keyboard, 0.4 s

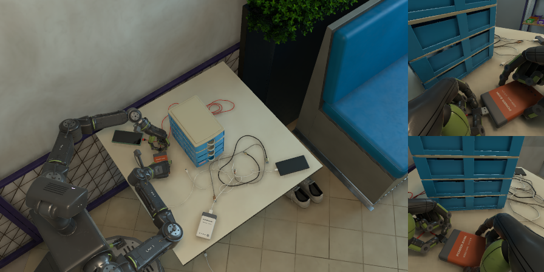R -245 1792 896, -10 83 55, 98 -1 19, 40, tips 13 10 124, 15 84 125, 6 45 63, -10 43 56, -22 42 51. L -254 1809 977, 5 85 -52, -100 -1 -10, 4, tips 17 -33 107, 20 -58 109, 7 -45 63, -10 -43 56, -22 -42 51. Base. Camera 1812, -2 86 50, 100 2 0

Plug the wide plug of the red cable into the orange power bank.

R> s1 x15 L> a3 s1 i1 q8 x3 thumb -1 5 3 index -1 -4 3
